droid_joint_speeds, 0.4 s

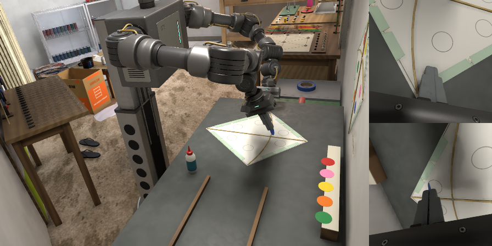R joints 86 14 -106 105 -76 -32 95, 537 -101 96, 41 -1 -91, -91 6 -41, 0. L joints 69 39 -100 95 -42 6 48, 487 142 16, -4 -57 -82, -100 6 0, 0. Torso joints 755. Base. Camera 651 -1077 713, -38 78 -50, 92 36 -14

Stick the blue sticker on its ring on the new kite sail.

[0.27, -0.64, -0.73, 0.60, 0.21, -0.06, 1.25, 1.00, -0.02, -0.01, -0.01, -0.03, 0.02, 0.00, -0.02, 1.00, 0.013, 0.000, 0.000, 0.000]
